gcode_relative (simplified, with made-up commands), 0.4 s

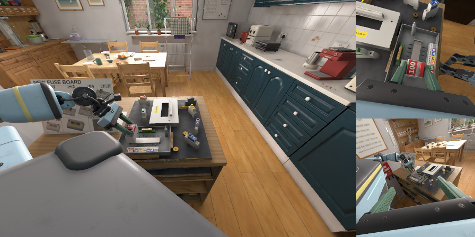R 355 -157 417, 7 96 -27, 100 -8 -2, 110. L 330 450 126, 35 -46 -82, -80 -60 -1, 44. Base. Head 35 42. Camera 145 48 529, 61 42 -67, 57 -82 0

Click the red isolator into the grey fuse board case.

T2 G91 G1 X-1.3 Y1.9 Z-31.9 A0.0 B0.0 C0.0 S34.5
